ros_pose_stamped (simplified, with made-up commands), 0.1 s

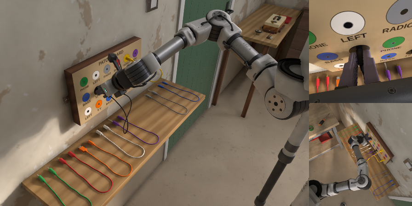R 862 66 1056, 74 -18 -64, -23 -97 1, 11. Base. Camera 417 737 1608, 26 -75 -61, -93 -36 5
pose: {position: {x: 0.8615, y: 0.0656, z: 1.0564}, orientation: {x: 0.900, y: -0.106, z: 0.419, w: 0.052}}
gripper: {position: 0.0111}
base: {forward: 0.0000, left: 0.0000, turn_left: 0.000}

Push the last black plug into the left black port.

pose: {position: {x: 0.8616, y: 0.0656, z: 1.0564}, orientation: {x: 0.900, y: -0.105, z: 0.419, w: 0.052}}
gripper: {position: 0.0241}
base: {forward: -0.0001, left: 0.0000, turn_left: 0.000}
